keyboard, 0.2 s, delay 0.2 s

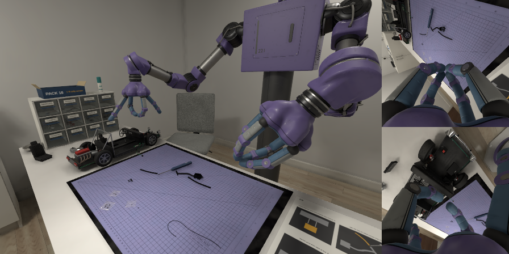R -284 225 892, -4 100 -6, 73 -1 -69, 16, tips 0 -20 160, 139 0 163, 0 16 160, -139 0 164. L 130 219 414, -62 74 25, 75 47 45, 8, tips 0 14 179, 13 0 179, 0 -14 178, -13 0 179. Camera 390, -1 31 95, 100 3 0

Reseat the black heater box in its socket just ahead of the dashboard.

R> f11 q1 z8 ring -1 0 0
